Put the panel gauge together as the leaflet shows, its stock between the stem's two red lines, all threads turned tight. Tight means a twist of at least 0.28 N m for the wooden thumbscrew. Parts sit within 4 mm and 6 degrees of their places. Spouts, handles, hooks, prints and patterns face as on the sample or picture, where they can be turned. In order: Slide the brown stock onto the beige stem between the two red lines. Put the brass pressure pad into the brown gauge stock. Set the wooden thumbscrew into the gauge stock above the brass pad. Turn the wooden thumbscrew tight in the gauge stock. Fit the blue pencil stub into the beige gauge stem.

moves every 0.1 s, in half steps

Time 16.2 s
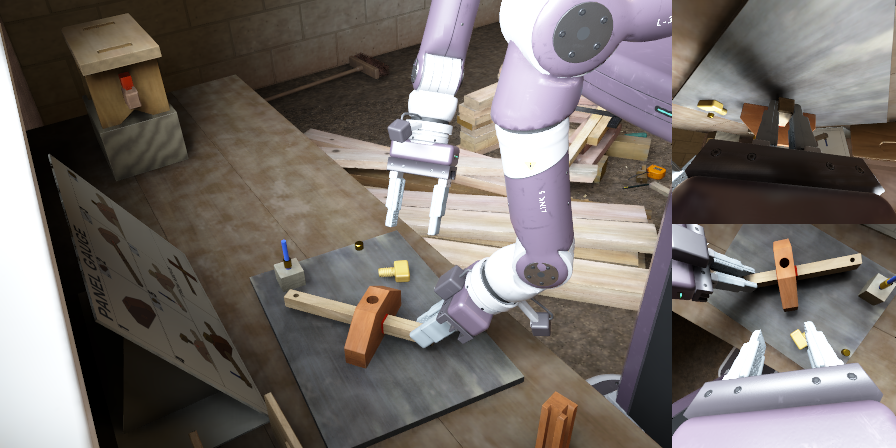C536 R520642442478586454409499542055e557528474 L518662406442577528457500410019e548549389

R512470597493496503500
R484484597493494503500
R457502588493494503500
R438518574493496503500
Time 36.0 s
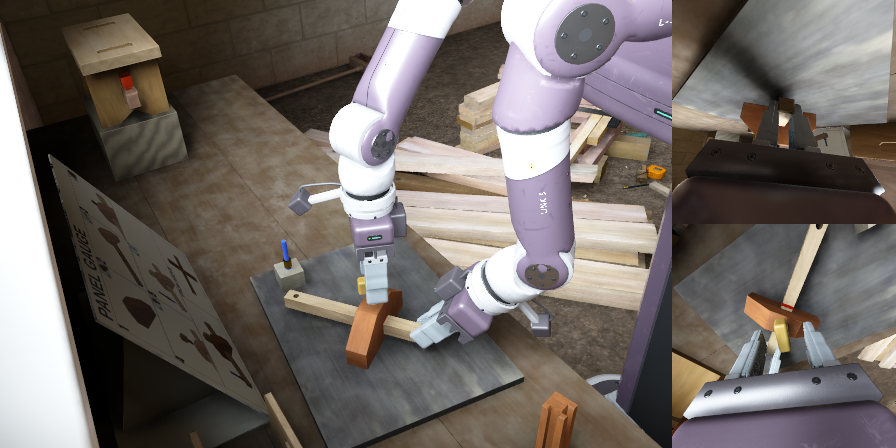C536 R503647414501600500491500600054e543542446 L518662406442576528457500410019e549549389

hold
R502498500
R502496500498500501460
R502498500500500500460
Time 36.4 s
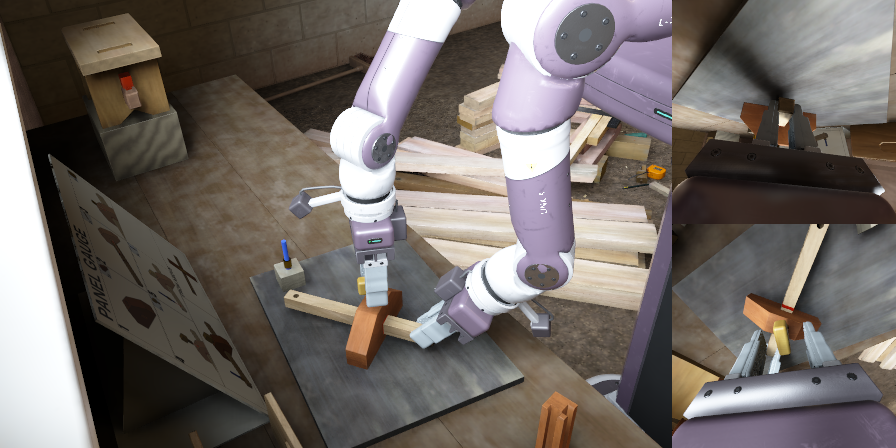C536 R503648414500600500491500600048e543543446 L518662406442576528457500410019e549549389

R502498500500500500460
R502498500500500500483
hold
hold
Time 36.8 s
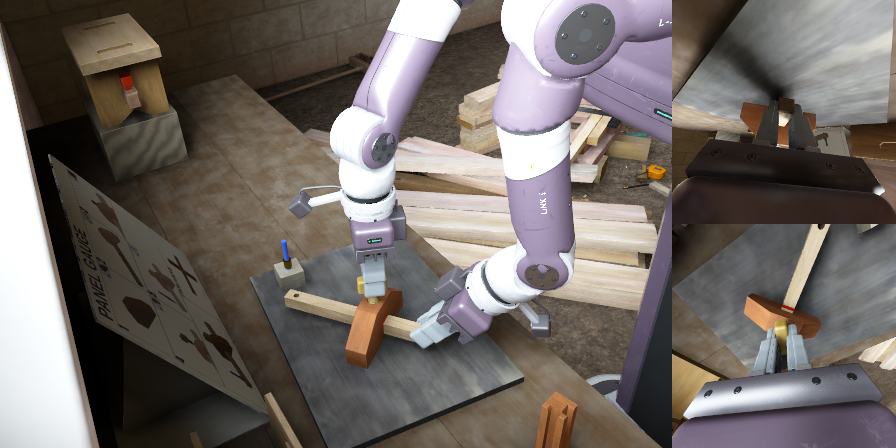C536 R503648414500600500491500600015e543543446 L518662406442576528457500410019e549549389

R502498500500526500500
R502498500500554500500
R504500501498582500500 L504498499
R504500501498602500500 L509498498
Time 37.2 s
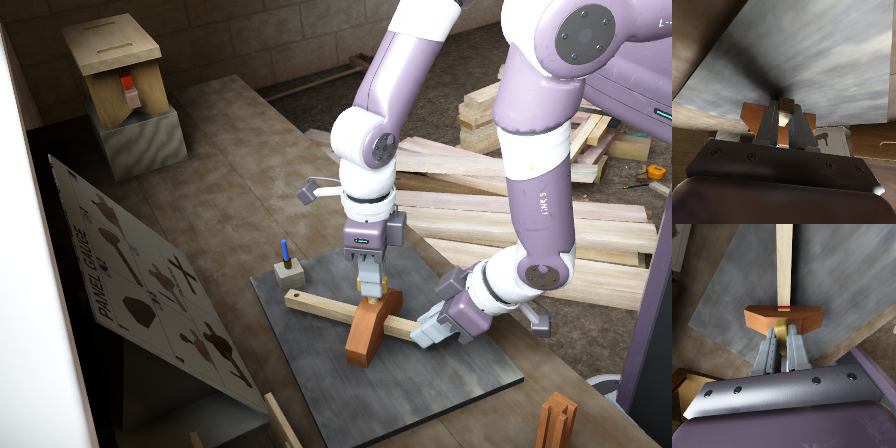C536 R503647414500600500535500594015e543542446 L518662406442576528457500410019e549549388

R501500502499614498500
R501500502499616498500
R501500502498616500500
R501500502498614500500
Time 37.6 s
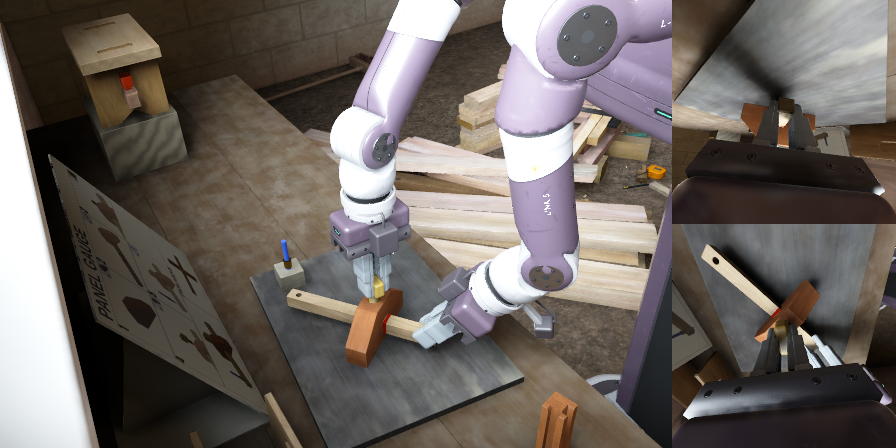C536 R503647413500600500593500537015e542542445 L519662405442576528456500410019e549549388

R501500502498614500500
R501502502498616500500
R503502503498616500500
R504502501498616500500
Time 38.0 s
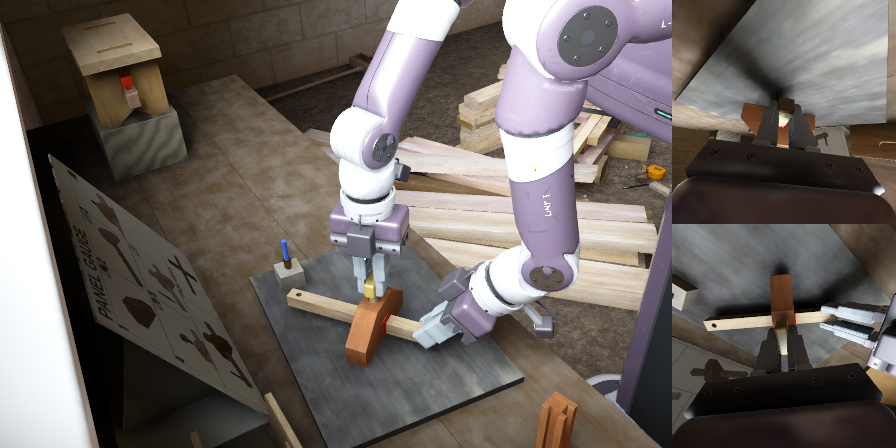C536 R503648413500600500589500455015e542542445 L519662405441576529456500410019e549549388

R504502501498616500500
R503502503496614499500
R503502503496614499500
R503502503498616500500 L500498500
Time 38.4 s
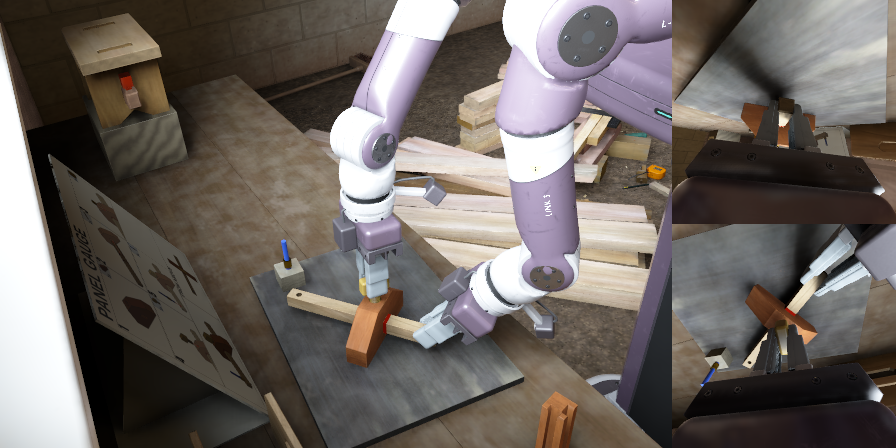C536 R503648414500600500527500404015e542541445 L519662405441576529457500410019e549549388

R504502501498616500500
R504502501498614500500
R504500501498614500500
R504500501496616499500
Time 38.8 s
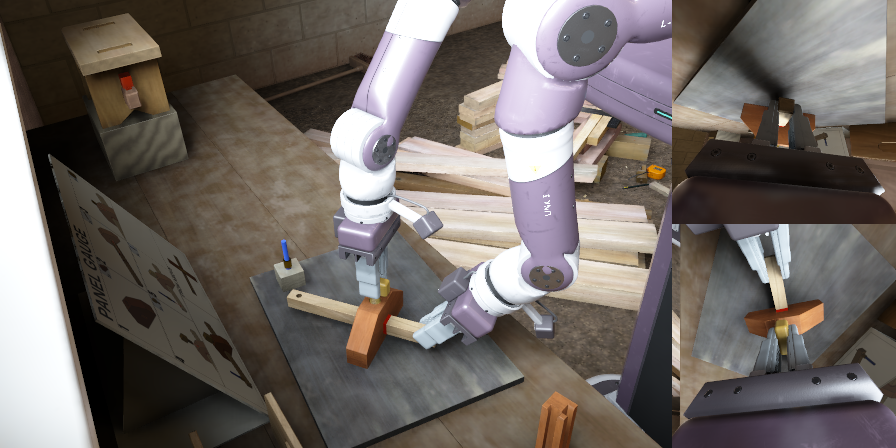C536 R503648414500600501446500416015e542541445 L519662405442576528457500410019e549549388

R504500501496616499500
R501500502498616500500
R502500500498614500500
R502500500498614500500
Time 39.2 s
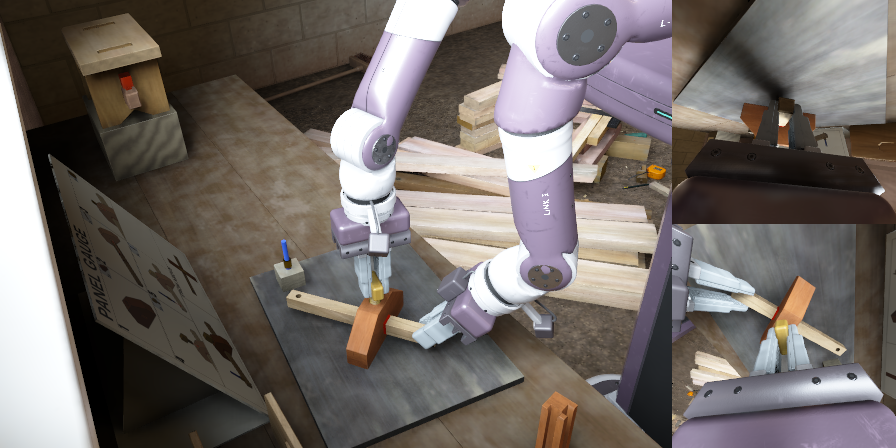C536 R503648414500600500401500483015e541541445 L518662405442576528457500410019e549549388

R502498500498616500500
R502498500498612500500
R502498500500594498500
R502498500500570498539
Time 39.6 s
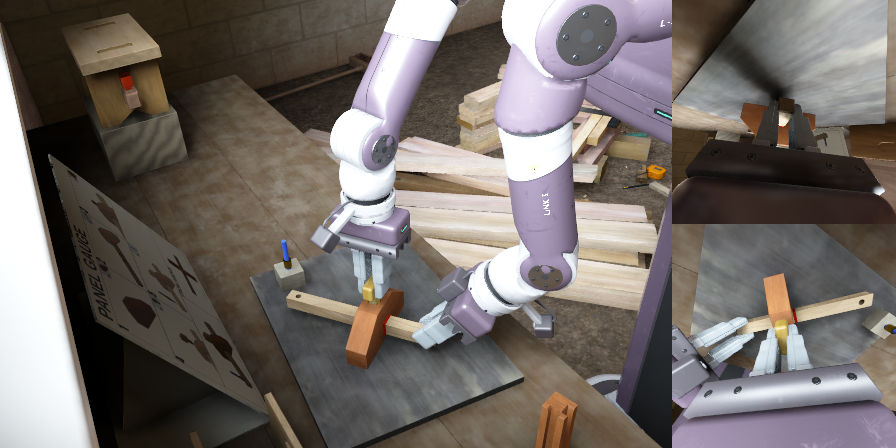C536 R503648414501600500416501554015e541541444 L518662405442576528457500410019e549549388

R502498500500540500500
hold
hold
R501498502500496500500
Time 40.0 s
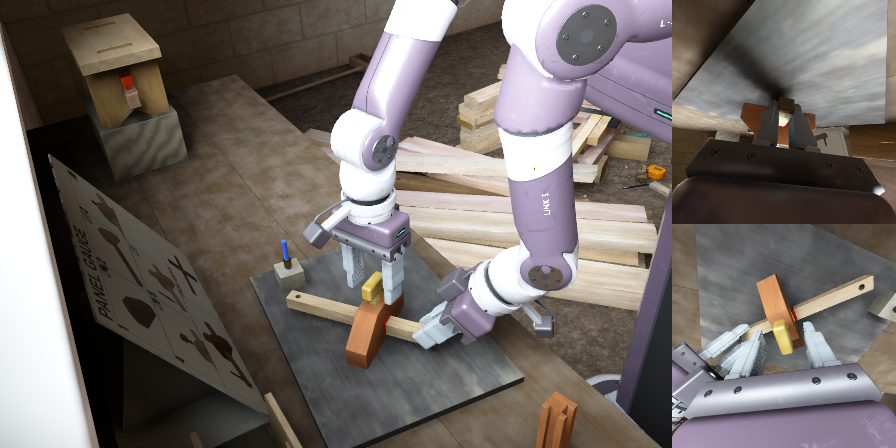C536 R503648413500600500423500563054e541541444 L518662405442576528457500410019e549549388

R501498502500474500500
R502498500500448502500
R502498500500418502500
R502498500501396502500
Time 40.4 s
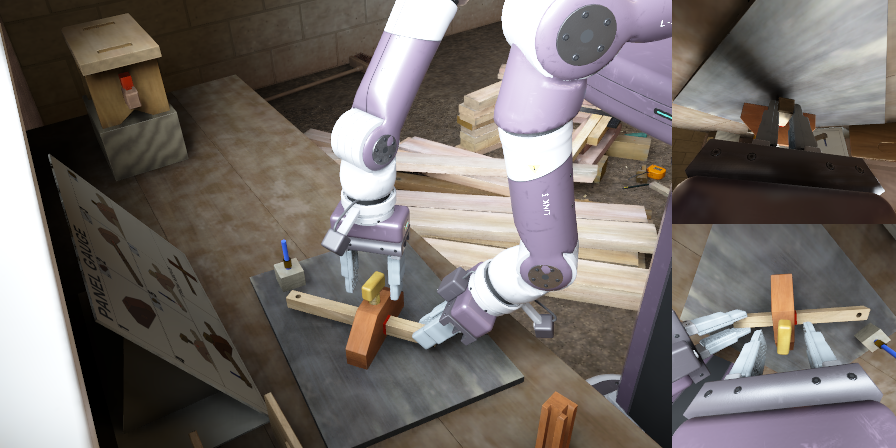C536 R503648414500600500403500523054e541540444 L518662405442576528457500410019e549549388

R502498500502388500500
R502498500500386500500
R501498502500384500500
R501498502501384502500
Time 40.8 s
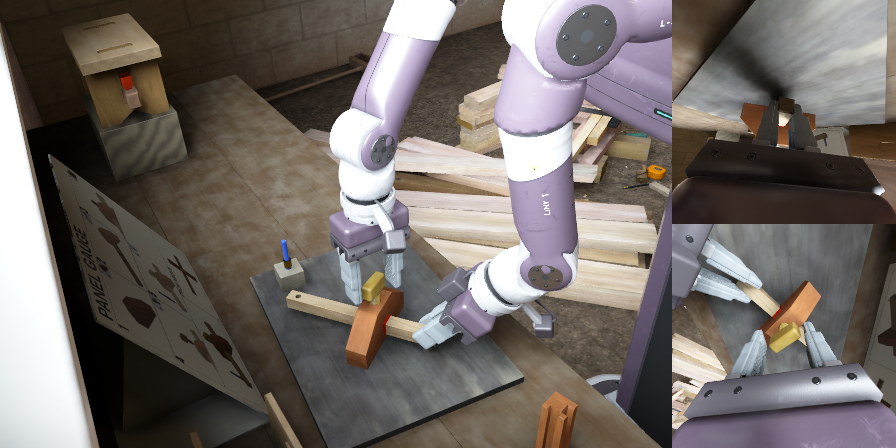C536 R503648414500600500417500444054e541540444 L518662405442576528457500410019e549549388

R502498500501386502500
R502498500500386502500
R502498500500386500500
R502498500502384500500
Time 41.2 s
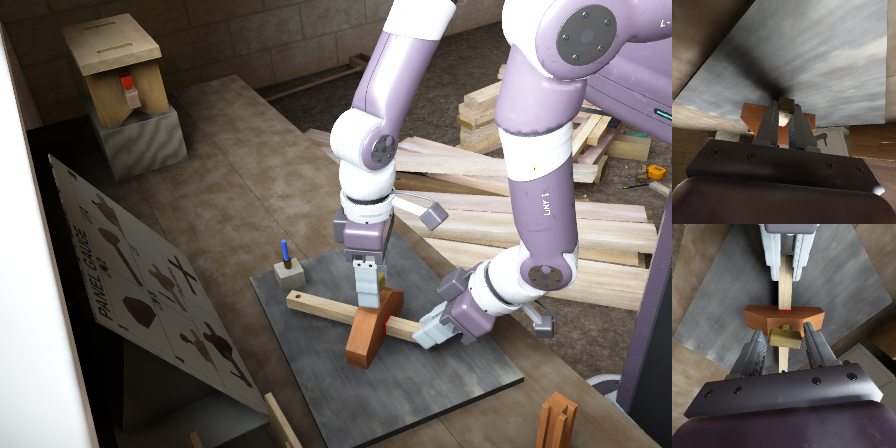C536 R503648413500600500486500401054e540540444 L518662405442576528457500410019e549549388

R502498500501384502500
R503498503500386502500
R501498502500386500500
R502498500502386500500
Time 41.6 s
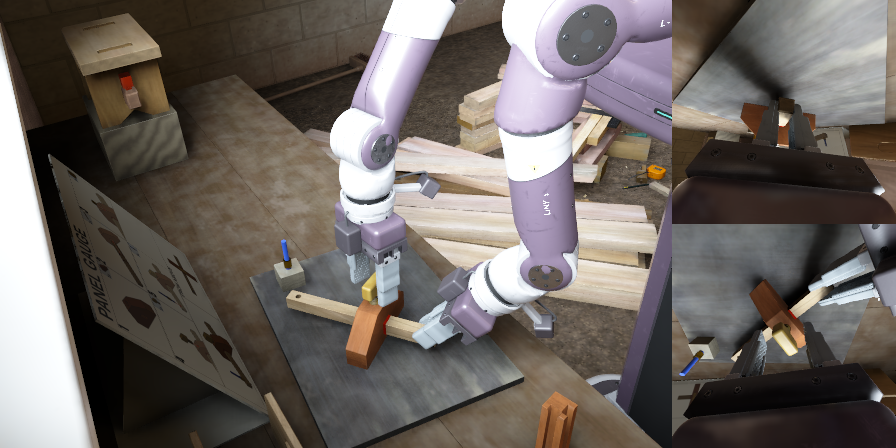C536 R503648414501600499564499423054e540540444 L518662405442576528457500410019e549549388

R502498500501384502500
R504500501501384502500
R502498500500386502500
R502498500500386502500
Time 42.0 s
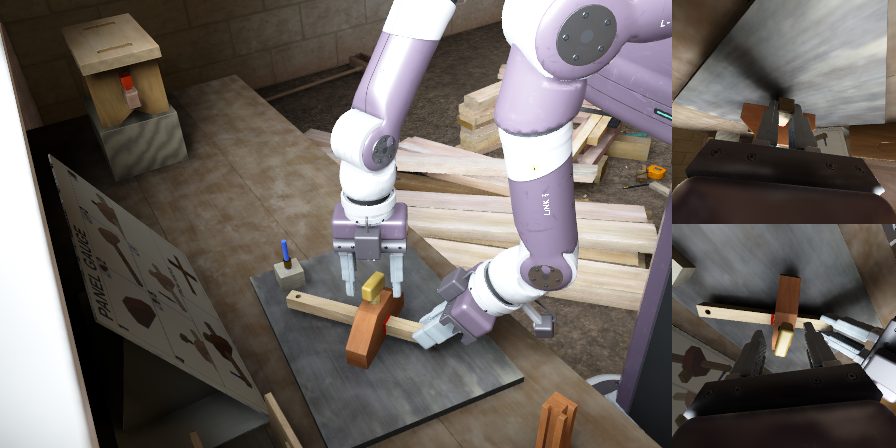C536 R503648413500600499600500496054e540540444 L518662405442576528457500410019e549549388

R501498502501386502500
R501498502501384502500
R502498500502384500500
R502498500502386500500
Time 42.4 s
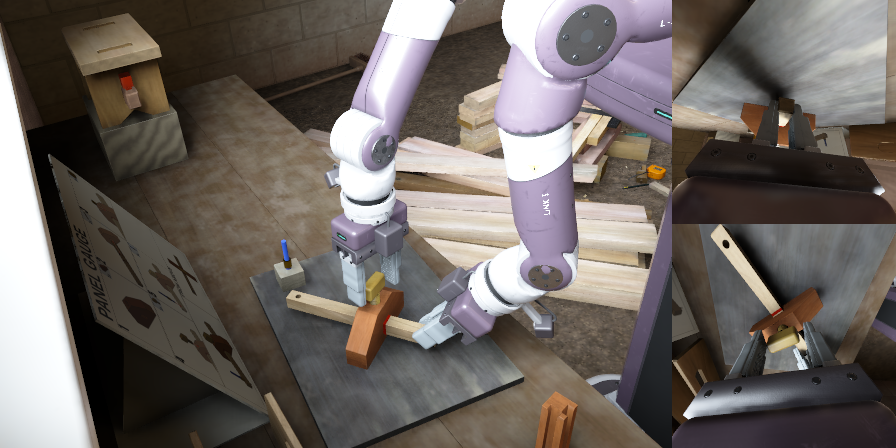C536 R503648414501600500569499572054e540539444 L518662405442576528457500410019e549549388

R502498500500386502500
R502498500500386502500
R501498502500386502500
R501498502501388502500
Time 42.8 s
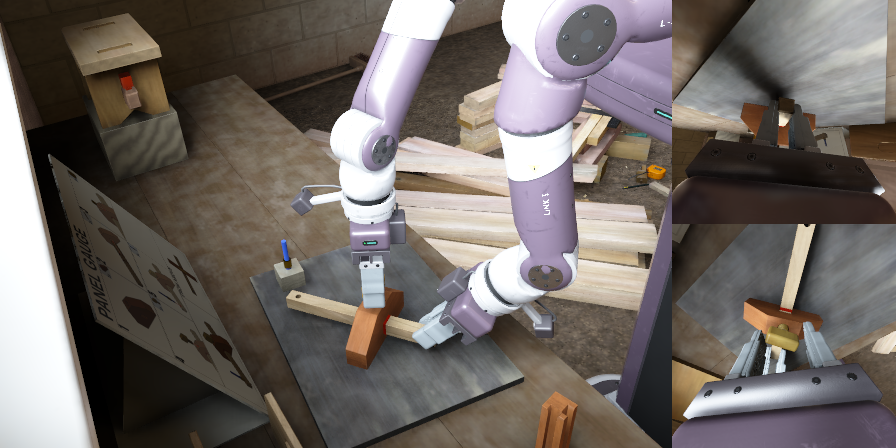C536 R503648414500600500494500600054e540539444 L518662405442576528457500410019e549549388

R502498500500406502500
R502498500500430500460
R502498500500460500460
R502498500500486500461
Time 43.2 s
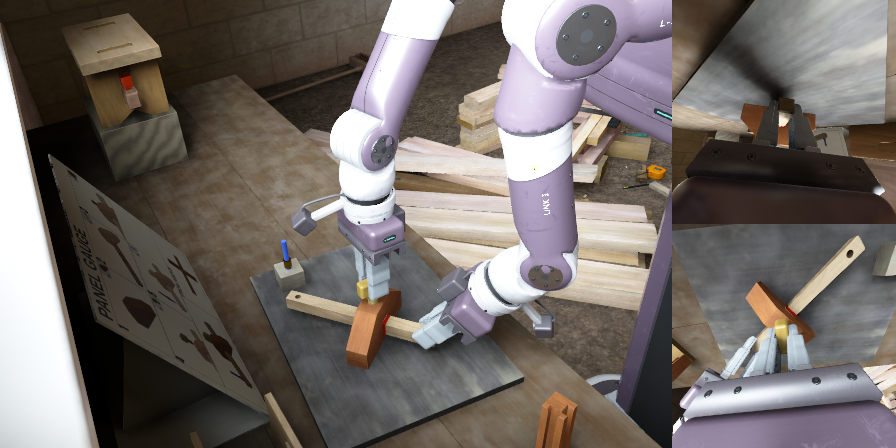C536 R503648414500600500452501588015e540539443 L518662405442576528457500410019e549549388

hold
hold
hold
R502498500500526500500
R502498500500554500500
